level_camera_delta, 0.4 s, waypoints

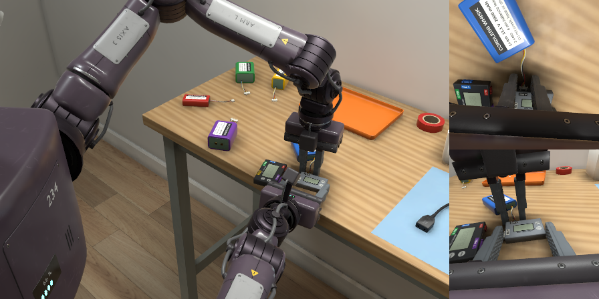R 162 653 763, 49 21 84, 86 0 -51, 62. L 173 654 817, 0 100 0, 90 0 -44, 20. Camera 668, -1 59 81, 100 2 0

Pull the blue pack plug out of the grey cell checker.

R500500500500500500485 L500500500500500500480
